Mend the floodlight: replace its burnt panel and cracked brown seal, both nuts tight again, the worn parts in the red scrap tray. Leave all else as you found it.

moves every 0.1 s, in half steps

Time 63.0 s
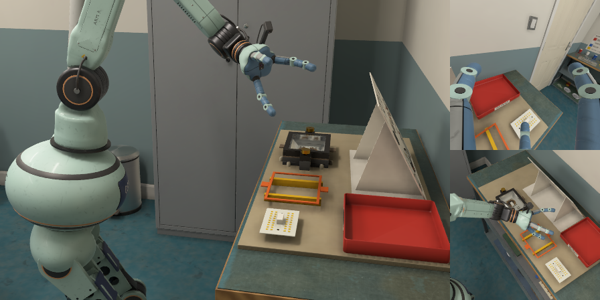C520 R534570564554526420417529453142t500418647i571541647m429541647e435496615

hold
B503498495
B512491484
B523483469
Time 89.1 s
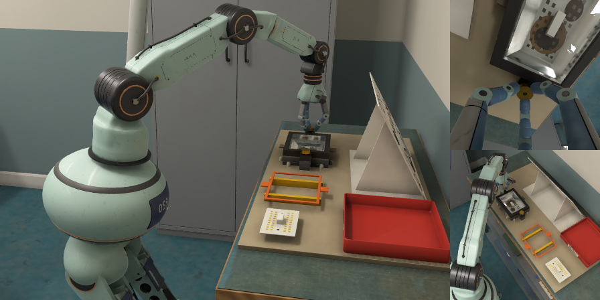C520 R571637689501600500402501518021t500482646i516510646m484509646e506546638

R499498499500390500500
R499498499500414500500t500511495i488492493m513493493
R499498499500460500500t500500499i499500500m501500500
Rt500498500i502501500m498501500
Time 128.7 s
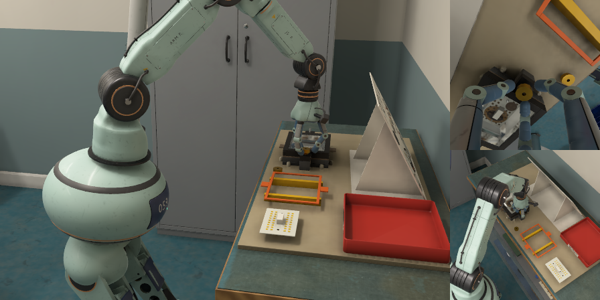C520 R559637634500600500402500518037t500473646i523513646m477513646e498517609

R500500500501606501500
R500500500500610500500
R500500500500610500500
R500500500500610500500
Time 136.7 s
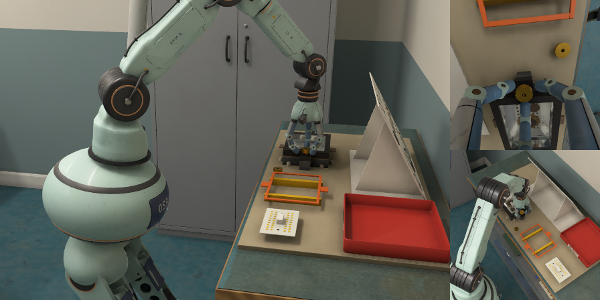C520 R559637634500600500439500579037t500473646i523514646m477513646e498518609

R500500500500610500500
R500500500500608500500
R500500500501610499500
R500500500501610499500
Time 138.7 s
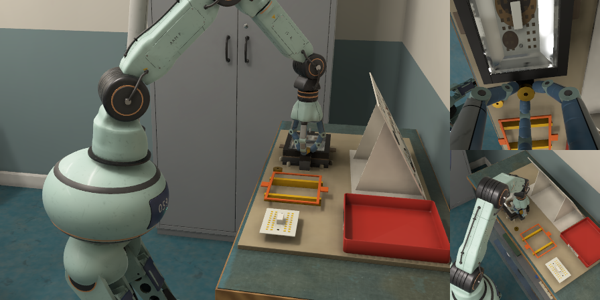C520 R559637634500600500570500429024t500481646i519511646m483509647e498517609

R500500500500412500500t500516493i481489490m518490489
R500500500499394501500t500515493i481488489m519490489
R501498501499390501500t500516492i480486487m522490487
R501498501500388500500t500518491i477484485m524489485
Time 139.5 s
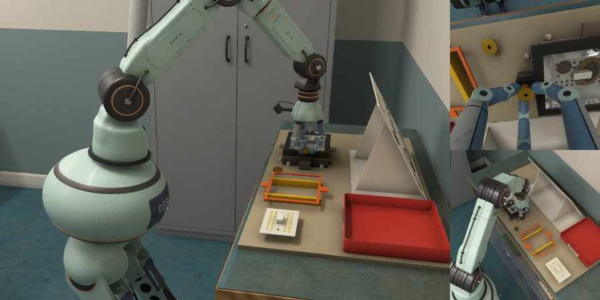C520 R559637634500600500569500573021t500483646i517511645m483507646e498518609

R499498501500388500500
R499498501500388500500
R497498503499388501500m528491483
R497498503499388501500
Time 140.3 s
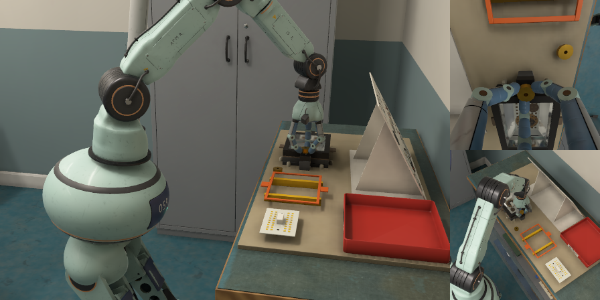C520 R560637634501600500421501561021t500482646i518510646m484508645e498518609

R496500499499392501500
R496500499499390501500
R496500499499398501500
R497494497500436500500i475486484m524489485
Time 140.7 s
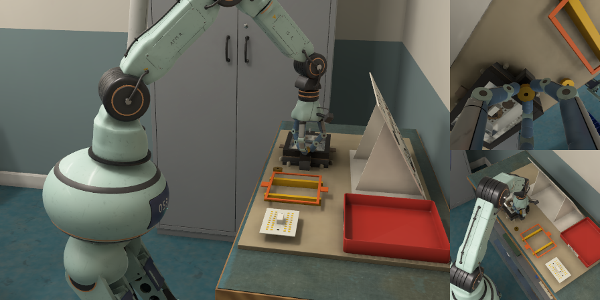C520 R560636635500600500401500489021t500483645i520506646m488513645e498518609

R497488497500478500500i473490484m521485485
Ri472492484m520483485
R497496497
Ri472492484m520483485
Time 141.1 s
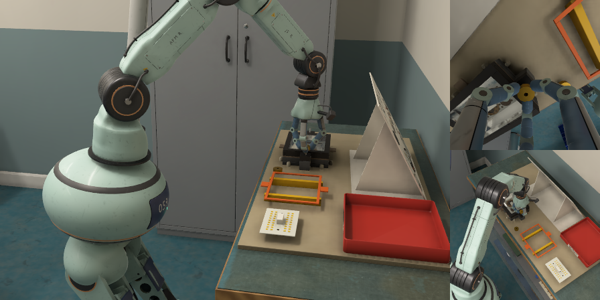C520 R560635635500600500401500485021t500483646i519507646m487512645e497517609

hold
R497496497
R500486494500508500500
R506478489500520500500i473492484m522483484
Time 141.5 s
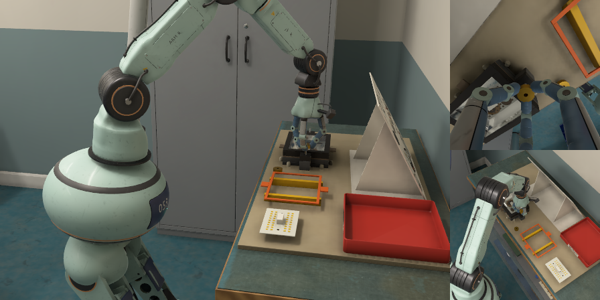C520 R560633634501600500401501489021t500483645i518508645m485511645e497516608

R521482470500546500500t500516492i476493487m519484487
R538492453501572501500t500512494i480496490m515487490
R547498445501590501500t500513494i481494490m518487489
R545504443500598500500t500515492i480491488m522486486
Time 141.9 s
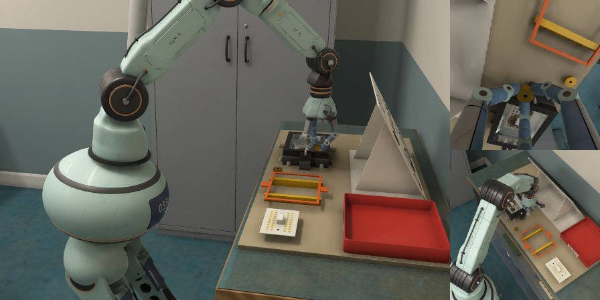C520 R568632624500600500410500543021t500483646i515511645m482509646e499518604

R538520453500598500500t500517491i479489487m526486484
R528540463500592500500t500518490i478488486m527485482
R517564480500558500500i478488487
R506576494499522499500
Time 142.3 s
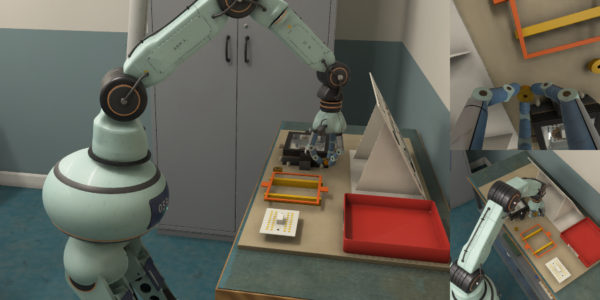C520 R573642617500600500445500583021t500483645i515511645m483509646e505524602

R500564500499506499500
R500536500
R500516500500500500500
Rt500512494i484492492m520489488
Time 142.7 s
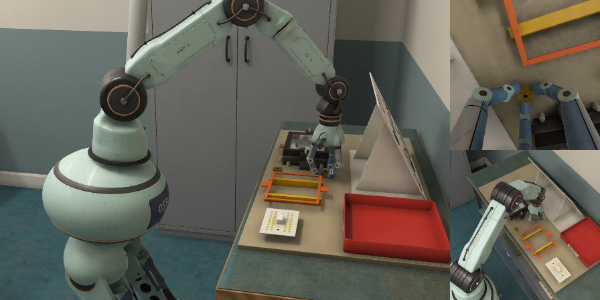C520 R573649617500600500446500584021t500483645i516511645m483510646e509529603

Rt500511495i485493493m520489489
Ri484493492
Rt500509496i488494494m515491492
Rt500503499i496498498m505497498
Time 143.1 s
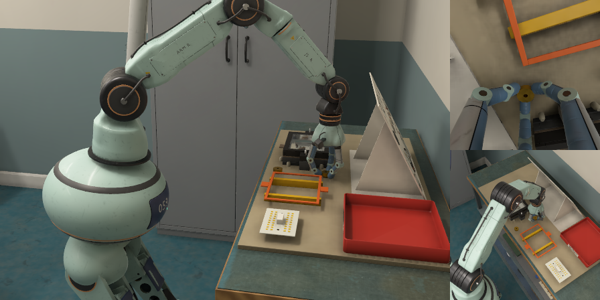C520 R573649617500600500446500584022t500482646i516510645m483510646e509529603

Rt500499500i501501500m499500500
Rt500497500i502502500m497502500
Rt500496500i504503500m496502500
Rt500493500i505503500m495503500
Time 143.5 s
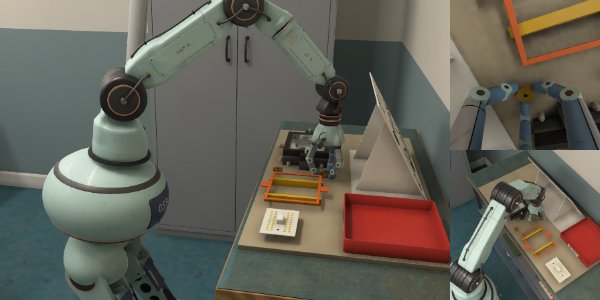C520 R573649617500600500446500584030t500478646i520513645m479512646e509529603

Ri504501501
Rm498501500
R500498500
R500484500
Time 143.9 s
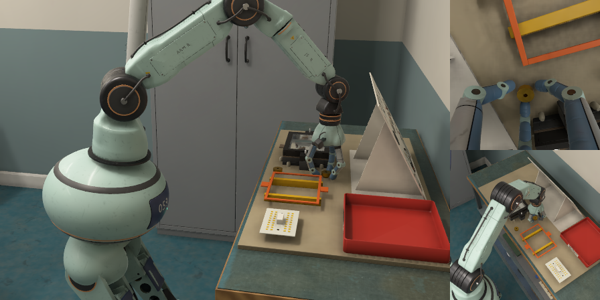C520 R573649617500600500446500584037t500474646i523513646m477514646e509529603

R500466500
R499440499
R497422503500504500500
R490422524500524500500i501500500
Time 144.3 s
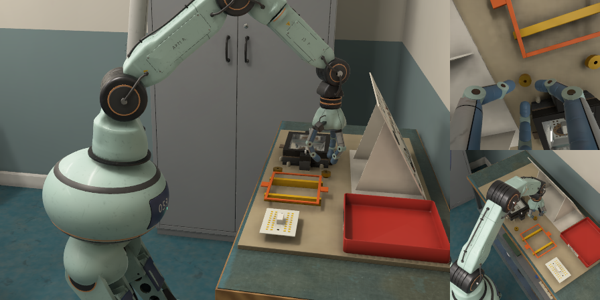C520 R572635618500600500449500586037t500473646i523513646m477513646e504523602

R482438547500548500500
R472470571501564501500
R466492588501572501500
R465504589501568501500
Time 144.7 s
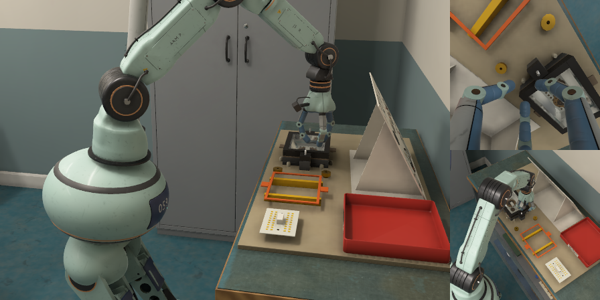C520 R566629634500600500494500600038t500473646i524513646m477513646e499518607

R468506578500556500500
R476504558501540501500
R487502535501520501500
R493500518501508501500
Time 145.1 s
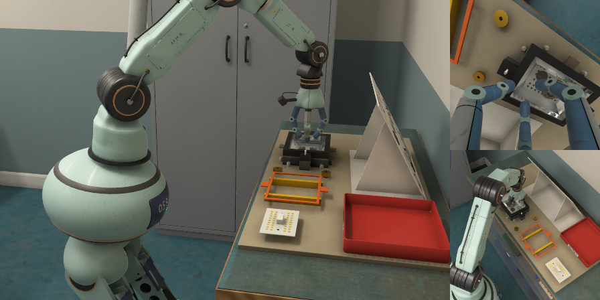C520 R562630645500600499519501598038t500473646i524513646m477513646e497518613

hold
R500500500
hold
Rt500499501
Rt500487504i511507503m489506503
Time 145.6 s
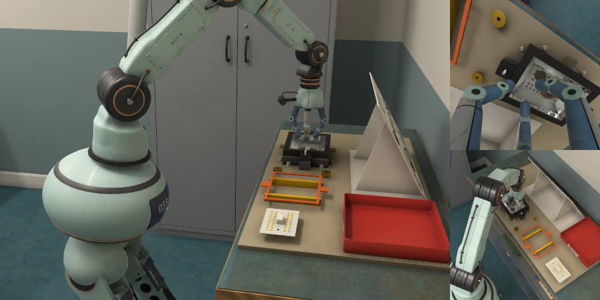C520 R562630645500600500519500598039t500472647i524514647m476514646e497518613

Rt500459503i535521503m465520503
Rt500438492i558534491m442534491
Rt500435478i559534479m441534479
Rt500458478i540523478m460523478
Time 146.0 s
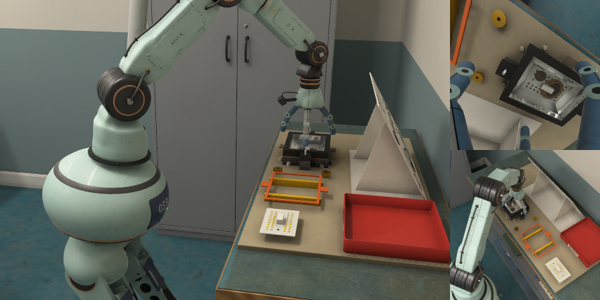C520 R562630645500600500519500598142t500403636i584549638m416548638e497518613

Rt500482488
Rt500493494m493504494
Rt500492493i502501498
Rt500497496
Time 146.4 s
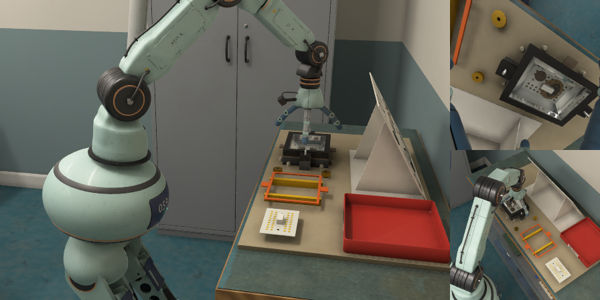C520 R562630645500600500519500598142t500392628i595555629m405555629e497518613

hold
R500502500t500506504i494497504m506497504
R500514500t500502502i496498504m504498504
R501530501t500514509i481489513m519489513
R501548501500502497500t500504504i496497503m504497503
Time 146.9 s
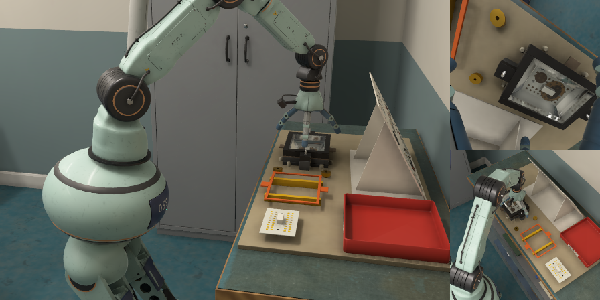C520 R562633645500600500519500598142t500397632i589551635m412551635e499520614

R501556501t500503504
R501548501t500501502i501501499m499501499
R500534500t500505503i489494506m510494506
R500516500t500503502i498499501m502499501
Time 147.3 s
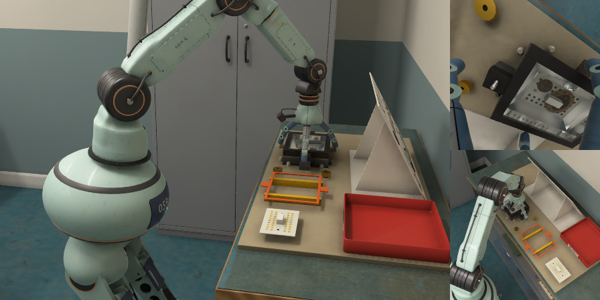C520 R562643646501600500520500598142t500402636i583548638m417548638e502524616

hold
hold
Rt500504503i498498502m503499502
Rt500505503i497498503m503498503
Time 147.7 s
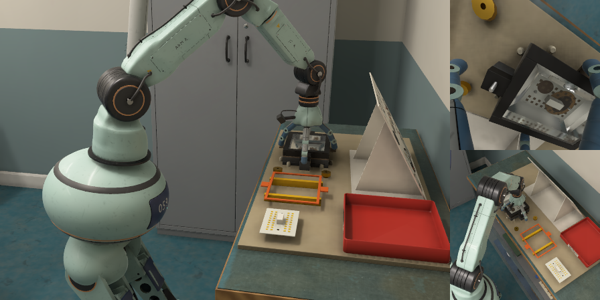C520 R562644646501600500520500598142t500404638i583548638m417548638e502524616

Rt500505503i497498503m503498503
Rt500504503i496498503m503498503
Ri496498503m504498503
Rt500503502i498499501m505497503
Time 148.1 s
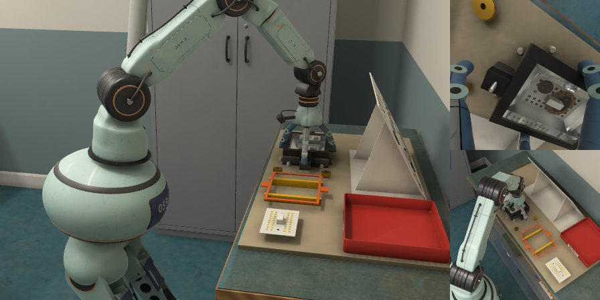C520 R562644646501600500520500598142t500410642i579546641m421546641e502524616

Rt500504502i500501500m501500500
Rt500504502
hold
Rt500502501i499500500
Rt500502501m500501500
Rm499500500
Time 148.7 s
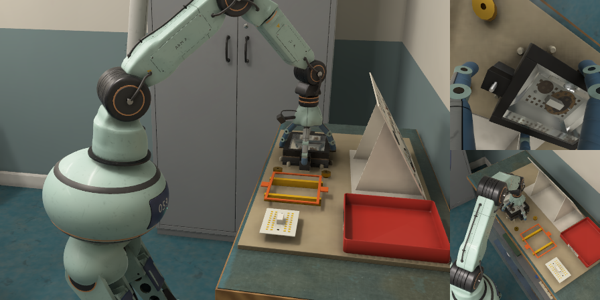C520 R562644646501600500520500598142t500416645i580546640m420546641e502524616

Rt500500499i495497503m505497503
Rt500514504i476486509m524486509
Rt500532506i454473509m546474509
Rt500545504i437464502m563465502
R499502496t500537501i437468501m563468501
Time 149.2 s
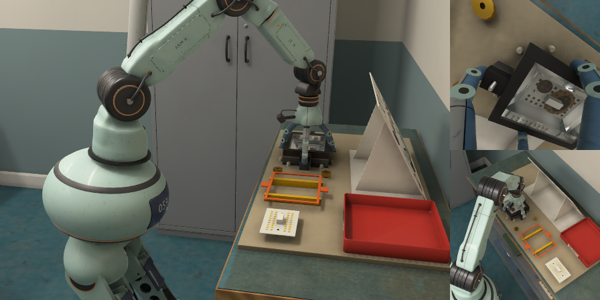C520 R562643646501600500520500598141t500430649i575535644m425536644e502524616

Ri437474500m563473500
Rt500534500i436476500m563477500
Rm564477500
Ri436477500
R501502501503500500500m564477500
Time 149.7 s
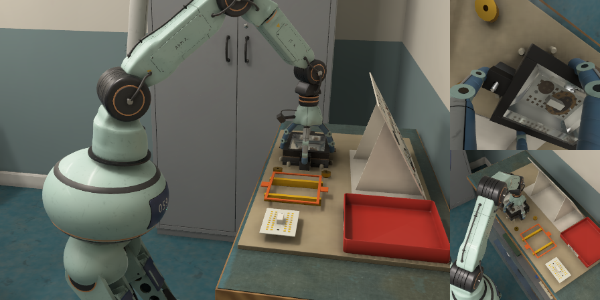C520 R562643645501600498520501598138t500433650i575535644m425534644e502524616

hold
Ri435477500m565478499
R500492500
R499480499
R499460499t500531500i435477500m565478500
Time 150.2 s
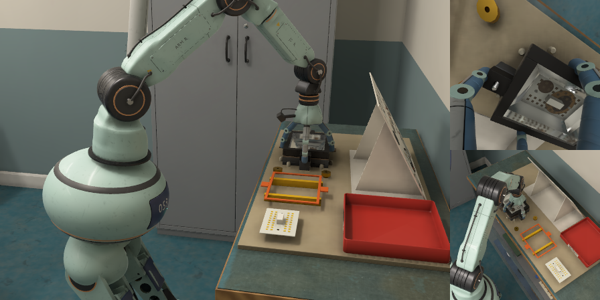C520 R562642645500600499520501598138t500434650i575535644m426534644e501523615

R500444503503502500500
R496430518503510500500
R492430540503520500500t500530500i435478500m565479500
R487456572503536500500
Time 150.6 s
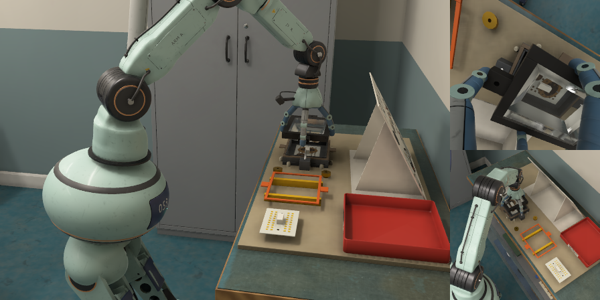C520 R561628649501600499528500596138t500434650i575535644m426535644e496518615

R483486596501550501500
R482498609501558501500
R480498610501564499500t500528500i434478500m566479499
R479498609501570499500
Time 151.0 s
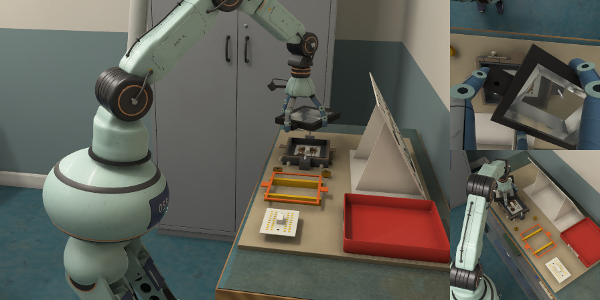C520 R557627672500600498565501576138t500434650i575535644m426535644e496523626

R479498609503572500500
R480498610503574500500t500527500i433479500m566480499
R482498609501574499500
R480498608501570499500
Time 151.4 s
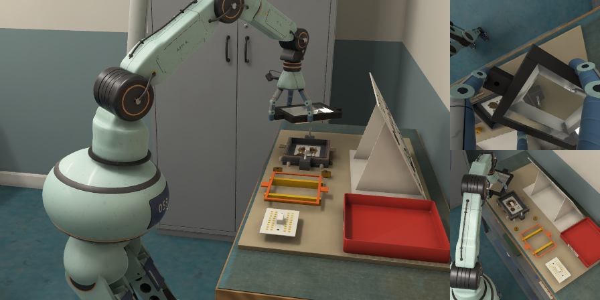C520 R553627695499600498595502530138t500434650i575535644m426535644e496532640

R480500608503564497500
R482508603503558497500
R483522591501550499500t500526500i432480499m567481499
R490546555501532499500
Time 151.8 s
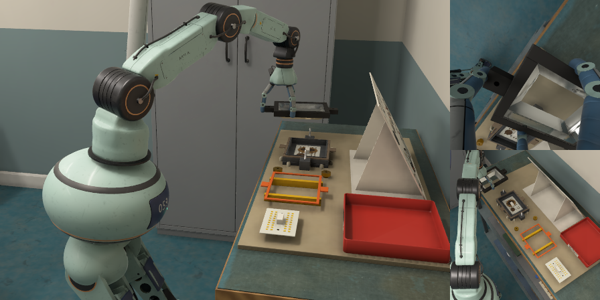C520 R549629717498600498599502486138t500434650i575535643m426535644e495549653

R497562520500514497500
R501550501t500524500i432481499
R501532499
R501514499
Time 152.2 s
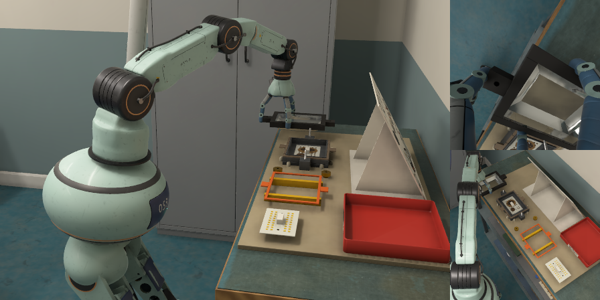C520 R548640720498600498598501480138t500434650i575535643m426535644e496555656

Ri431481499
Rt500523501m568482499
R500496500500500497500i431482499
hold
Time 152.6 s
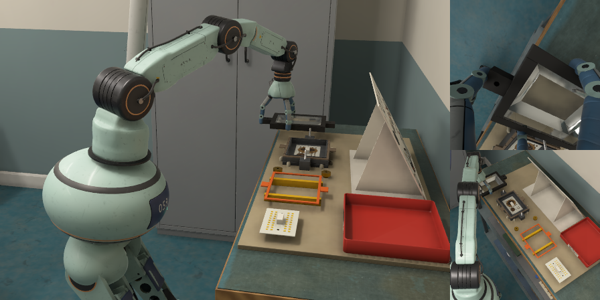C520 R548641720499600499598501480138t500434650i575536643m426536644e496555656

R500500500t500522501
R500512500500500497500
R500524500
R500528500t500521501i430483499m568483499
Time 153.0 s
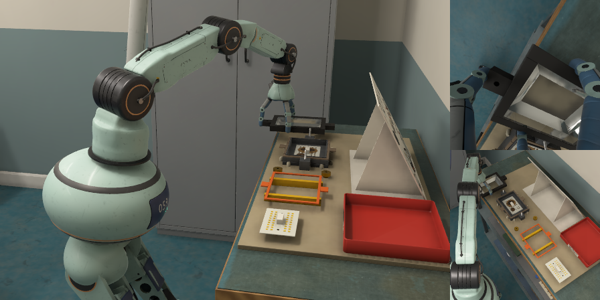C520 R548644720499600499598501480138t500434650i575536643m426535644e496556656

R500522500
R500512500m569483499
Rt500520501
Ri430483499
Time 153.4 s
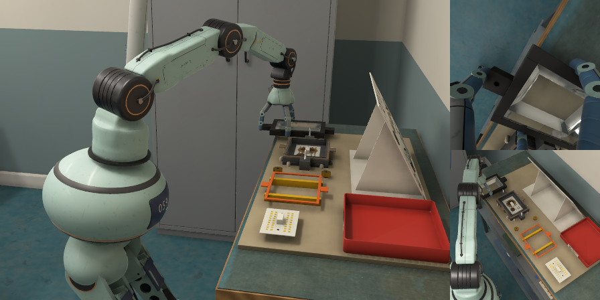C520 R548647720499600499598500480138t500434650i575536643m426536644e496558657

hold
R500504500501500499500t500514501i442482503m557482503
Rt500505501i483494506m517494506
Rt500499500i501501500m499501500
Rt500497500i502502500m498502500
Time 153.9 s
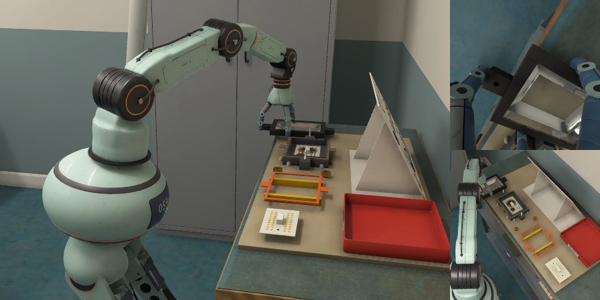C520 R548647720499600499598500480142t500431649i578537643m423537643e496558657

Rt500496501i503503500m497502500
Rt500479492i508509494m492509494
Rt500478490i508510493m491510492
Rt500482491i504509495m496509495
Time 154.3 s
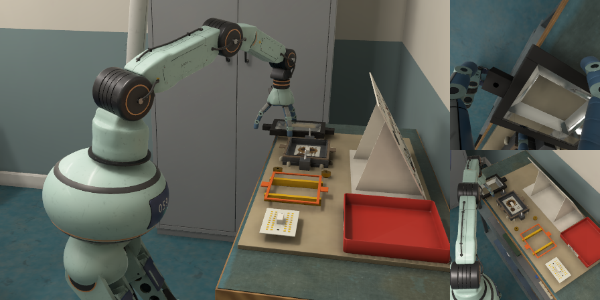C520 R548648720500600499598500480142t500411642i586546638m414546637e496557656

Rt500492495i499503499m501504499
Ri497500502
Rt500499499m503499502
Ri498500501
R500496500
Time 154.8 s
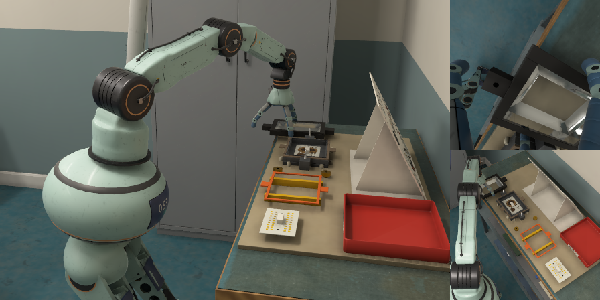C520 R548648720500600499598500480142t500405639i583547639m417548638e496557656

R500484500
R500464500t500494495i505503495m495503495
R500436497500496500500t500492493i507504494m493504494
R503418489500486500500
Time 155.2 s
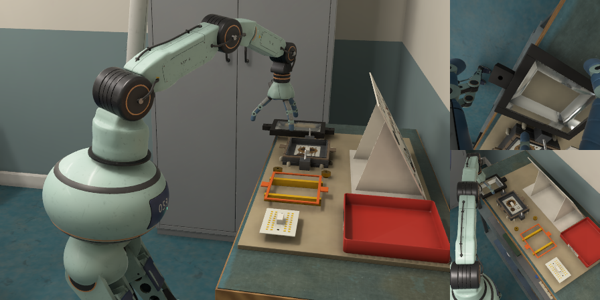C520 R549640720500600499598500481142t500401635i586550635m414549635e495553655

R511434455499462501500
R521468419499440501500m498501499
R527490400500426500500t500499500
R528500392500418500500
